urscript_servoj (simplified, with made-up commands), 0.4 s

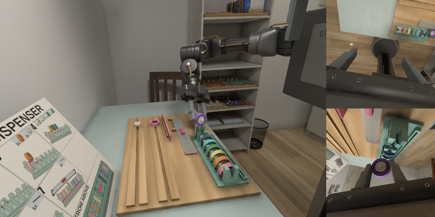R joints 83 52 -89 120 -47 12 41, 454 -141 120, -1 70 -71, -88 -34 -33, 43. L joints 157 25 -117 122 -60 53 -173, 365 174 391, 0 0 -100, 0 -100 0, 110. Torso joints 703. Camera 607 422 389, -4 -93 -37, -100 6 -4
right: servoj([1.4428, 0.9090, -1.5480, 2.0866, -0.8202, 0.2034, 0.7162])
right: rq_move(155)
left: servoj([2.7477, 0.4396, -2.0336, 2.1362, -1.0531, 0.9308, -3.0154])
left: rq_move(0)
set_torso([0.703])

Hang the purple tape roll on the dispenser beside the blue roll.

right: servoj([1.3401, 0.9280, -1.5378, 2.0856, -0.7911, 0.2077, 1.0676])
right: rq_move(184)
left: servoj([2.7476, 0.4411, -2.0337, 2.1383, -1.0526, 0.9293, -3.0145])
